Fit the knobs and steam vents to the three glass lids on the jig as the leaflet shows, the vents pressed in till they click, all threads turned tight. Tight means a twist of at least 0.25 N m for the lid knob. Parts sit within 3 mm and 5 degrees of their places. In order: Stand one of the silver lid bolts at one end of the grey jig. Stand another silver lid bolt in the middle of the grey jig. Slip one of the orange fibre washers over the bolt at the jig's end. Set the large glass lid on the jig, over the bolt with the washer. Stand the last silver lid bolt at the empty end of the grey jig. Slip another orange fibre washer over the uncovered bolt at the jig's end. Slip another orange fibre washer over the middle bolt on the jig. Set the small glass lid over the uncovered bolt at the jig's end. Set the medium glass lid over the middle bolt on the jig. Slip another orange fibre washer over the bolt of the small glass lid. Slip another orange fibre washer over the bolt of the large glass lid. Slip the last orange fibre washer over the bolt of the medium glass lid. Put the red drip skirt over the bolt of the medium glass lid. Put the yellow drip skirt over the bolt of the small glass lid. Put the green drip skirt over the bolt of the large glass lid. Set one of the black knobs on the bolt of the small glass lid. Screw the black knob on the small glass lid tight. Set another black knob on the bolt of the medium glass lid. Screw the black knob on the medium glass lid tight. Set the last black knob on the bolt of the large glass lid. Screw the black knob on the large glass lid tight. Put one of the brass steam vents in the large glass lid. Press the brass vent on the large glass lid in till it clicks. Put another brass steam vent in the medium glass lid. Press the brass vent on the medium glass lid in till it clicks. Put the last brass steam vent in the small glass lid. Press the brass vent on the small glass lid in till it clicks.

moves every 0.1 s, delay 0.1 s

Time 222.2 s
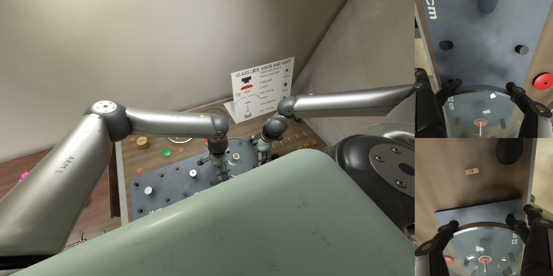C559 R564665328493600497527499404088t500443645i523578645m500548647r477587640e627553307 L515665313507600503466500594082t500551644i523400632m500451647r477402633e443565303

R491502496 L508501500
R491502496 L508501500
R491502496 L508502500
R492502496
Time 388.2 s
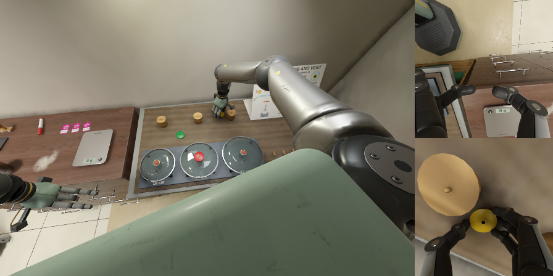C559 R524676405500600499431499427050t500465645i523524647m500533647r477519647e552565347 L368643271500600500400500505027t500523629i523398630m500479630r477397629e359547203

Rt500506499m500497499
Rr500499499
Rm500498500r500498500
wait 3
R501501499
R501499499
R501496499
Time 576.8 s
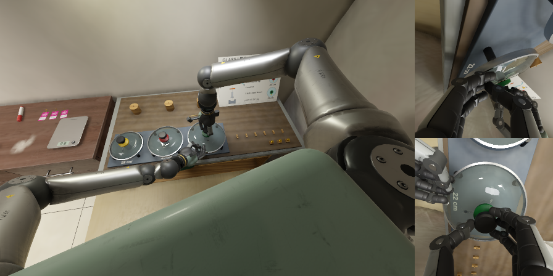C559 R502652356500600501468499595038t500475645i523518645m500530647r477517645e570554347 L494663333551557564450459576000t500508641i523511639m500497646r477504643e388592267

R501502500500498500500t500499500i500501500m500501500r500502500 Lt500493496i500493504m500507497r500499500
R501502500500495500500i500501500 Lt500500499i500490505m500504498r500493503
R501501500500485500500t500496500i500505500m500504500r500506500 Lt500506502i500487507m500500501r500490505
R501501500500467499500t500492500i500512501m500506500r500513501 Lt500508503i500487507m500499501r500491504
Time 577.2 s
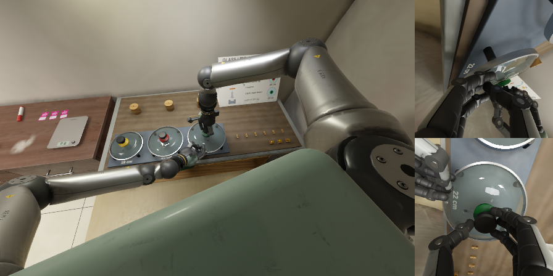C559 R502653356499600501461499592040t500473645i523520645m500531647r477518645e570554347 L494663333551557564450459576000t500508640i523510639m500495646r477505643e388592267

R501501501500453499500t500492500i500514501m500505500e496490501
R501501501500449500500t500495500i500511501m500502500r500509501 Lt500502500i500489506m500500501r500499500
R501500501500447500500t500498500i500504501m500499500 Lt500489495i500494504m500506497r500505497
R500501501501447500500i500499501m500497500e496489501 Lt500480490i500499502m500511495r500511495
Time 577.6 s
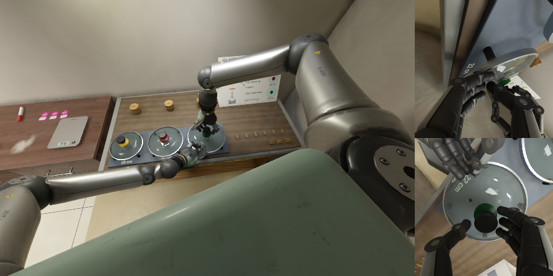C559 R503653357500600500412500547052t500467645i523533646m500536647r477530646e569551348 L494663333551557564450459576000t500513642i523509639m500496646r477498645e388592267

R500501501501448500500m500497500 Lt500480490m500512494r500510495
R499500501500448499500m500497500 Lt500488494i500496503m500508496r500504498
R499501501500447499500 Lt500497499i500493505m500506498r500497502
R499501501501448500500m500498500e493489500 L499504502t500504501i500490506m500502499r500493504
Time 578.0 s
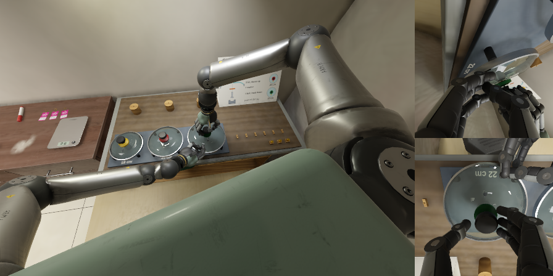C559 R502653358500600500404500470049t500467645i523531647m500533647r477531646e567547348 L494663333551557564450459576000t500506640i523511639m500495646r477508641e388592267

R500501500501448500500 Lt500509503i500487507m500499501r500491505
R499500500501447499500 Lr500493503
R498500500500448499500e490486500 L500504502
R499501500500448499500 Lt500495498i500492505m500504498r500502498
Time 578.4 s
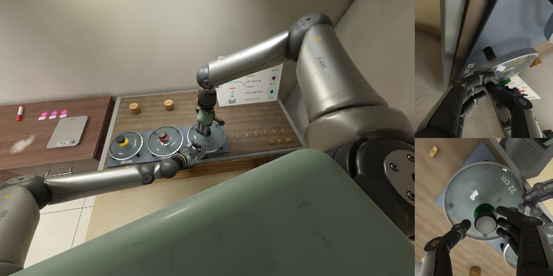C559 R502652358500600501454501411048t500467645i523531647m500532647r477531646e564542348 L494662333551557564450459576001t500513642i523509639m500494646r477499646e387592267

R499501500500448500500 Lt500484493i500496503m500510496r500508496
R499501499500447500500 Lt500478489i500499501m500513494r500511494
R499501499501448500500e497497500 L500503501t500484492i500498503m500511496r500508497
R499501498501449500500 Lt500492496i500495504m500507497r500501500
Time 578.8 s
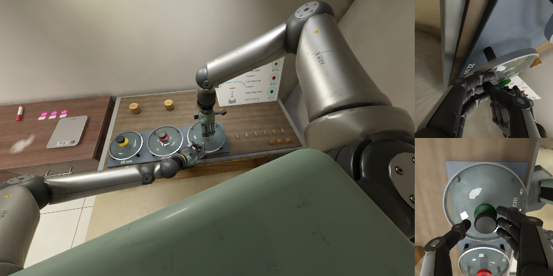C559 R501652358500600500531500405048t500467645i523531647m500532647r477531646e561537348 L494662333551557564450459576000t500506640i523510639m500496646r477506642e387592267

R500501498501449499500e501501501 Lt500501500i500492505m500504499r500495503
R500501498501448499500 L500504502t500507502i500489506m500501500r500491504
R501501498500448500500e501502500 Lt500508503i500488507m500500501r500491504
R500501498500447500500
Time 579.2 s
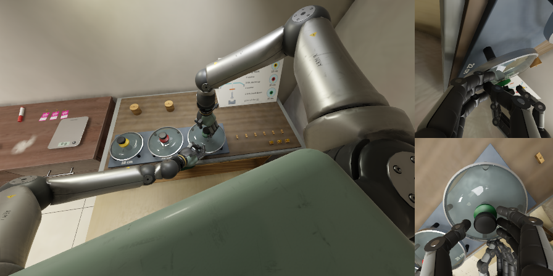C558 R501654357500600501588501453048t500467645i523531647m500532647r477531646e561538348 L494664333551557564450459576000t500509641i523510639m500495646r477502644e388593267

R501501498500447499500e500498500 Lt500501501i500489507m500501500r500498501
R501500499501448499500e501501500 Lt500490495i500494504m500507497r500505497
R501501498501448500500 Lt500480489i500499501m500512494r500511494
R502501498500449500500e503501500 Lt500480489m500512494
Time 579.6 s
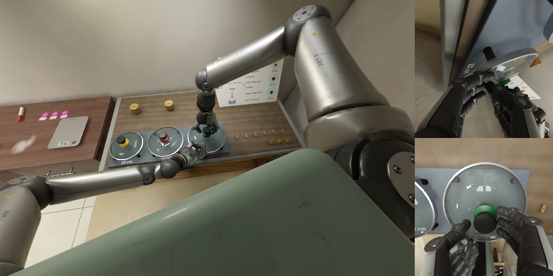C559 R501653357500600501595500531048t500467645i523531647m500532647r477531646e561538348 L494663333551557564450459576000t500510641i523510639m500496646r477500644e388592267

R502501499500448499500t500503500i500496499m500496499r500498500 L500503502t500488494i500496503m500508496r500504498
R502501499500448499500t500506500i500493499m500493499r500494500 Lt500497499i500493505m500506498r500497502
R501500499500458500500t500510500i500490500m500490500r500491500 L500504501t500504501i500490506m500502499r500493504
R501501499500479500500t500510500i500496500m500501500r500491500 Lt500509503i500488507m500499501r500491505
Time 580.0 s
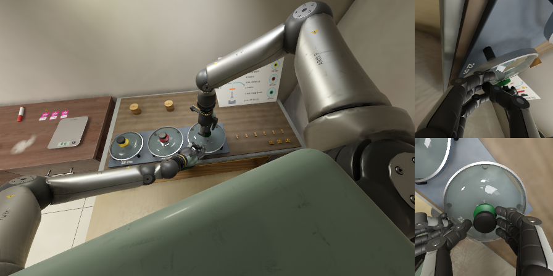C559 R502653356500600500547500588042t500469645i523527646m500529646r477528646e560537348 L494663333551557564450459576000t500507640i523510639m500495646r477506642e388592267

R500501500t500505500i500496500m500501500r500496500
Rt500501500i500499500m500498499
Rt500507498i500495499m500490498r500498499 Lt500495498i500491506m500504499r500502499
Rt500515494i500491497m500486497r500494498 Lt500484493i500496503m500509496r500508496
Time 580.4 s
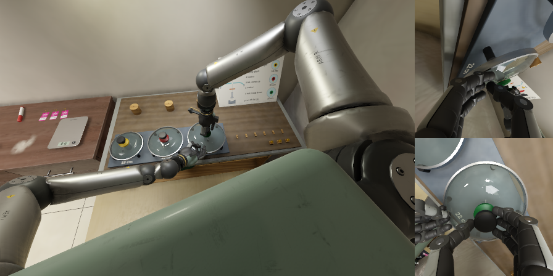C559 R502653356500600500537500593039t500474645i523523647m500531647r477522646e560536348 L494663333551557564450459576001t500514642i523510639m500495646r477498646e388592267

Rt500520493i500490497m500485497r500492498 Lt500478489i500499502m500513494r500511494
Lt500484492i500497502m500510495r500507496
Rt500515495i500493498m500486497r500497499 Lt500493497i500494505m500507498r500501500
R500501500500501500500t500514495m500485497 Lt500501500i500491506m500504499r500494503
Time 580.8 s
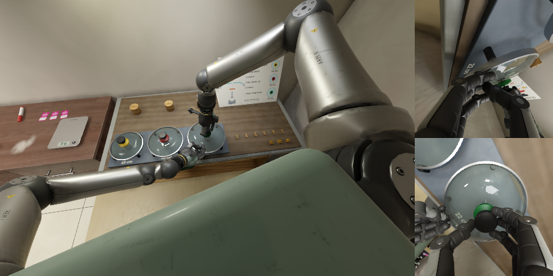C559 R502653356500600500538500593036t500477644i523522646m500530647r477515644e560536348 L494663333551557564450459576000t500506640i523510639m500495646r477508641e388593267

R500501500500504500500i500492498 Lt500507503i500488507m500500501r500491505
R500500500500508501500 Lt500508503i500487507m500499501r500492504
R500501500500520501500
R500501500500537500500 Lt500500499i500490506m500501500r500499500
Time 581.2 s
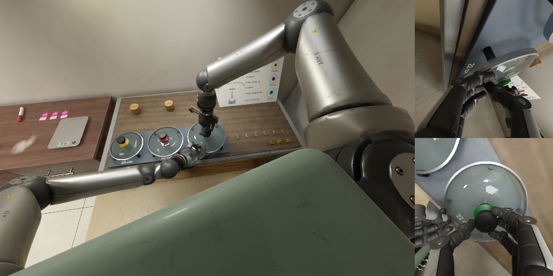C559 R502653356500600500547500588036t500477644i523522646m500530647r477515644e560536348 L494663333551557564450459576000t500512642i523510639m500495646r477499646e388592267

R499501500500547500500 Lt500488494i500494504m500507497r500506497
R499501501500551501500 Lt500479489i500499502m500512494r500511494
R500501501500551501500 L500504501m500512494
R500501501500551500500e502508500 L500503501t500490495i500496503m500508496r500503498
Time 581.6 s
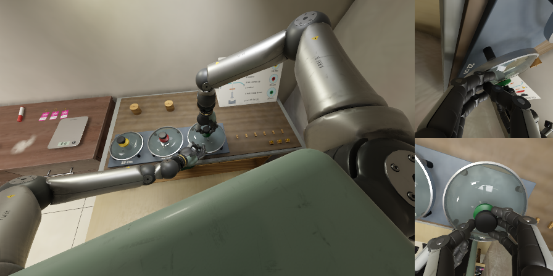C559 R501653356499600501593500537036t500477644i523522646m500530647r477515644e563541348 L494663333551557564450459576000t500506640i523510639m500496646r477505642e388593267

R500501501499551500500 Lt500498499i500492505m500506498r500496502
R500501502499552500500t500515495m500484496 Lt500505502i500489506m500502499r500492504
R501501502500552501500t500513496r500501501 L500504502t500509504i500487507m500500501r500491505
R502501501500551501500 Lt500508503
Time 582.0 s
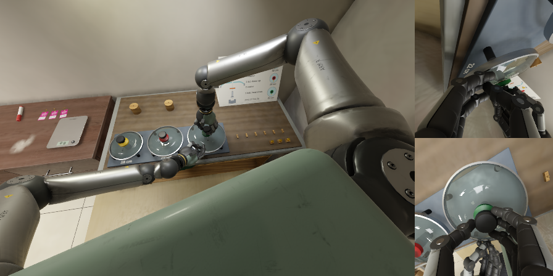C559 R501652357500600500592500461036t500477644i523522646m500530647r477515644e565544348 L494662333551557564450459576000t500508640i523510639m500494646r477503643e387592267

R502501501500551500500m500485497e502507501
R501501502500552500500 Lt500494497i500492505m500505498r500503498
R501501501500551500500t500516494i500491497m500484496r500498499 Lt500483492i500497503m500511495r500508496
R502501501500551501500t500514496i500492498m500485497r500499500 L501504501t500478489i500500501m500513494r500511494
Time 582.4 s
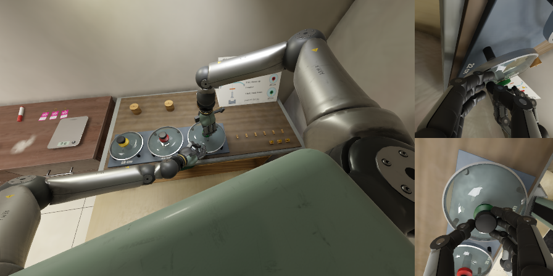C558 R501653358500600501539501408036t500476644i523522646m500530647r477516645e566549348 L494663333551557564450459576000t500511642i523509639m500496646r477500645e388592267

R503501501500552501500t500516494i500491497m500484496r500498499e505508499 Lt500485492i500498502m500510495r500507496
R503501501500553500500t500515495i500492498r500499500 Lt500493497i500494504m500507497r500500499
R502501500500551500500t500517494i500490497m500483496 L500504502t500501500i500491505m500504498r500494503
R502501500500552501500t500519492i500489496m500482495r500498499e502498500 Lt500507503i500488507m500501500r500491505
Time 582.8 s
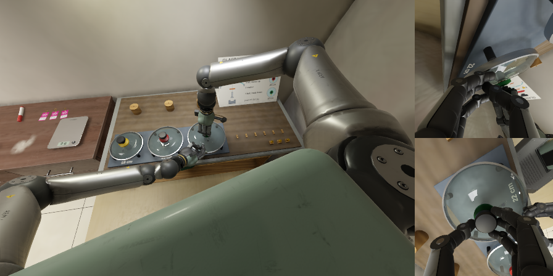C559 R502653358500600500464500407036t500477644i523522646m500530647r477514644e568553348 L494663333551557564450459576000t500506640i523510639m500495646r477507641e388592267

R503501499500552501500t500520492m500481495r500497499 Lt500509503i500488507m500500501r500492505
R503501499500551500500t500518493i500490497m500482496r500499500e500501500 Lt500507502r500495503
R502501499500551500500t500520492i500489497m500481495r500498499e499501500 Lt500501500i500490506m500502500r500499500
R502501498500551500500t500518493i500490497m500482496r500500499e500497500 Lt500488495i500494504m500507497r500506497
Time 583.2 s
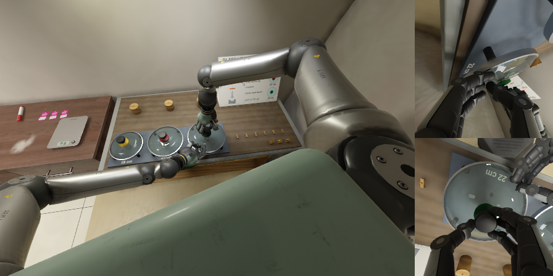C559 R502653358500600501409500459035t500477644i523521646m500530647r477513644e570554347 L494663333551557564450459576001t500513643i523509639m500495647r477499646e388592267

R502501498500551501500t500520492i500489497m500481495r500498499 L500504502t500479489i500499502m500512494r500511494
R501501498500552501500t500515495i500492498m500484496r500502501e501498500 Lt500480490i500499502m500512495
R501501498499552500500t500516494i500491498m500483496e497495501 Lt500489494i500496503m500508496r500503498
R500501498499551500500t500518493i500490497m500482495r500500501 Lt500498499i500492505m500505498r500496502
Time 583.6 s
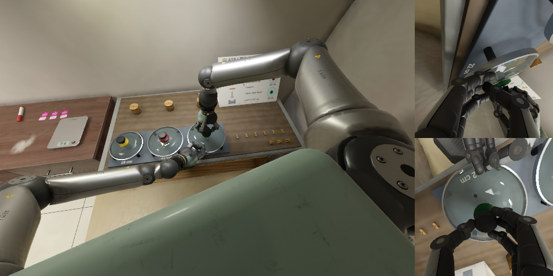C559 R502653357499600501406499534036t500477644i523522646m500530647r477513644e570554347 L494663333551557564450459576000t500506640i523511639m500495646r477508641e388592267

R500501498500552500500t500520492i500489497m500481495r500498499 Lt500504501i500489506m500502499r500492504
R500501498500552500500t500514495i500492498m500484496r500501500e502507499 Lt500509503i500487507m500499501r500491505
R500501498500539500500t500513495m500485496 Lr500493503
R500501499500519500500
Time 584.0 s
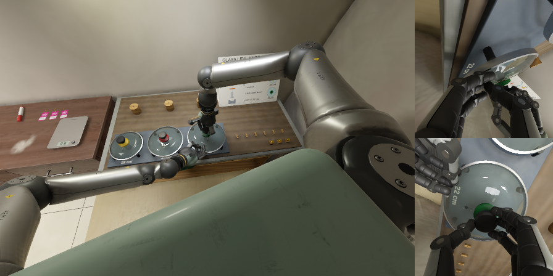C559 R502653357500600501455499589036t500477644i523522646m500530647r477514644e570556347 L494663333551557564450459576000t500511641i523510639m500495646r477500645e387592267

L501504501t500494497i500492505m500505498r500503498
Lt500483492i500497503m500510496r500509496
Rt500515495 Lt500478489i500499502m500513494r500511495
Rt500517494i500491498m500483496r500499500 Lt500485493i500497503m500510496r500507497
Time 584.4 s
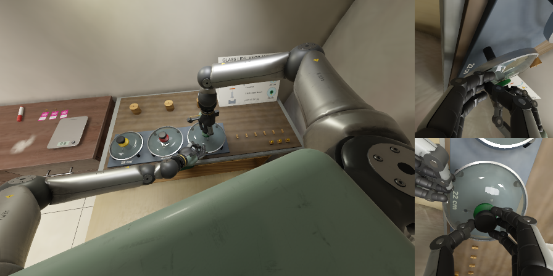C559 R502653356500600501464499593036t500476644i523521646m500530647r477515644e570557347 L494663333551557564450459576000t500508640i523510639m500496646r477503643e388592267

Rt500516495i500492498m500484497 Lt500493497i500494504m500507497r500499500
R501501500t500514495i500493498m500485496r500501500 Lt500501500i500491506m500504499r500494503
Rr500501500 Lt500507502i500488506m500501500r500491504
Rm500485496 Lt500508503i500487507m500499501r500492504
Lr500495502
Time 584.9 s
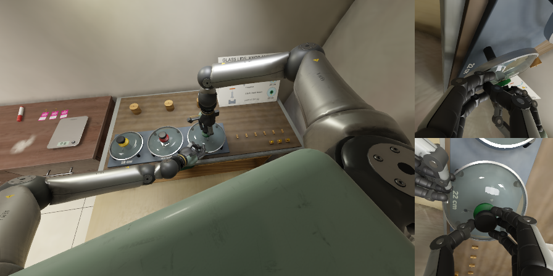C559 R502653356500600501464499593036t500476644i523521646m500530647r477515644e570557347 L494663333551557564450459576000t500508641i523510639m500495646r477503644e388592267

Lt500501500i500490506m500501500r500499500
Rt500510497i500494499m500489498 Lt500489495i500495504m500507497r500506497
Rt500504499i500498499m500496499 Lt500479489i500499502m500512494r500511495
R501501500500499500500t500499500i500501500m500501500 Lm500512494r500510495
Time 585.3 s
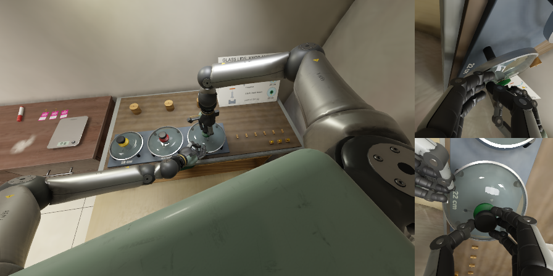C559 R502653356500600501464499593036t500476644i523521646m500530647r477515644e570557347 L494663333551557564450459576000t500512642i523509639m500496646r477499645e388592267

Rr500501500 Lt500489494i500496503m500508496r500504498
R500501500500499500500t500499500i500501500m500501500r500502500 Lt500498499i500492505m500506498r500497502
R500501500500496500500i500501500m500501500 L499504502t500505502i500489506m500502500r500492504
R501501500500491500500t500497500i500503500m500503500r500504500 Lt500509503i500487507m500500501r500490505
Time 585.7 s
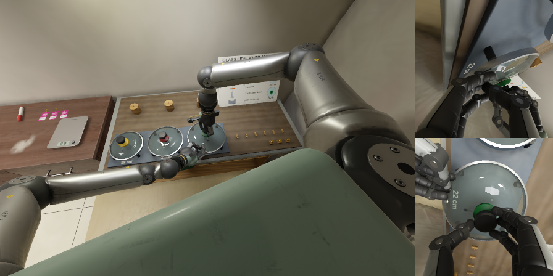C559 R502653357500600501462499593040t500474645i523523646m500531647r477516644e570557347 L494663333551557564450459576000t500506640i523511639m500495646r477507641e388592267

R501501500500475500500t500493500i500509500m500506500r500510501 Lr500493503
R501502501500458500500t500491500i500510500m500505500r500512502e498492501
R501501501500450499500t500494500i500506500m500502500r500511502 Lt500494498i500492505m500505498r500503499
R500500501501448499500t500497500m500499499r500507501 Lt500483492i500497502m500511495r500509495
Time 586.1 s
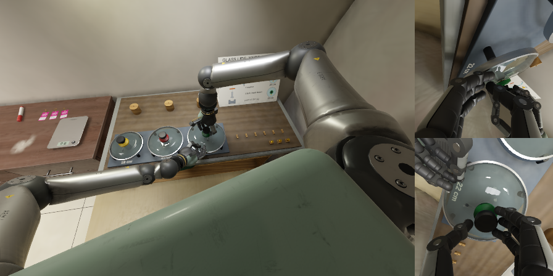C559 R503653357500600500432499573049t500469645i523529646m500536647r477524645e570555347 L494663333551557564450459576001t500513642i523509639m500494647r477498646e387592267

R500501501501449500500m500497499e498490501 L500504501t500478489i500499501m500513493r500511494
R500501501500448500500r500502500 Lt500485492i500498502m500510495r500507496
R500500501500448499500m500497500 Lt500494497i500495504m500507497r500499500
R500500501500449499500e494490502 Lt500501501i500491506m500504499r500494504
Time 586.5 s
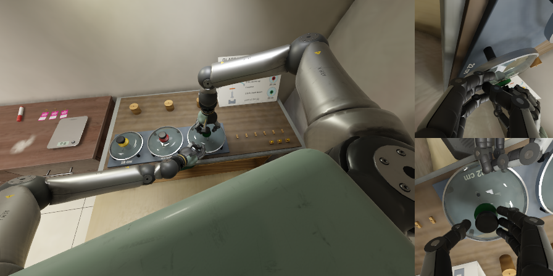C559 R503653357500600501400500503050t500467645i523532646m500534646r477530646e569551348 L494663333551557564450459576000t500505640i523510639m500495646r477508641e387592267

R499501501500448500500 L500504502t500508503i500489507m500501501r500491505
R499501501501448500500m500497500e495487501 Lt500509503i500488507m500500501r500492504
R500501500501449500500 Lt500507502
R499501500500449499500 Lt500499500i500490506m500502499r500499500
